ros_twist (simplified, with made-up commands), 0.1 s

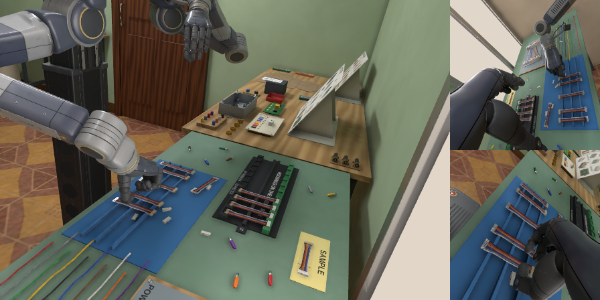R 288 -287 44, 1 2 -100, 4 100 2, 8, tips 17 31 106, 18 64 108, 6 43 74, -10 40 66, -22 39 60. L 248 39 319, 10 -24 -97, -37 89 -26, 96, tips 15 12 123, 21 -106 124, 4 -106 125, -13 -107 122, -28 -104 102. Base. Camera 633 -815 490, -24 87 -44, 94 33 12

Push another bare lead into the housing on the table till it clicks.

right_twist: {linear: {x: -0.096, y: 0.015, z: -0.068}, angular: {x: -0.09, y: -0.01, z: 0.13}}
right_gripper: {position: 0.008}
right_thumb: {thumb_x: 0.000, thumb_y: 0.000, thumb_z: 0.000}
right_index: {index_x: 0.000, index_y: 0.000, index_z: 0.000}
right_middle: {middle_x: 0.000, middle_y: 0.000, middle_z: 0.000}
right_ring: {ring_x: 0.000, ring_y: 0.000, ring_z: 0.000}
right_little: {little_x: 0.000, little_y: 0.000, little_z: 0.000}
left_twist: {linear: {x: 0.000, y: 0.000, z: 0.000}, angular: {x: 0.00, y: 0.00, z: 0.00}}
left_gripper: {position: 0.096}
left_thumb: {thumb_x: 0.000, thumb_y: 0.000, thumb_z: 0.000}
left_index: {index_x: 0.000, index_y: 0.000, index_z: 0.000}
left_middle: {middle_x: 0.000, middle_y: 0.000, middle_z: 0.000}
left_ring: {ring_x: 0.000, ring_y: 0.000, ring_z: 0.000}
left_little: {little_x: 0.000, little_y: 0.000, little_z: 0.000}
cmd_vel: {linear: {x: 0.000, y: 0.000}, angular: {z: 0.00}}
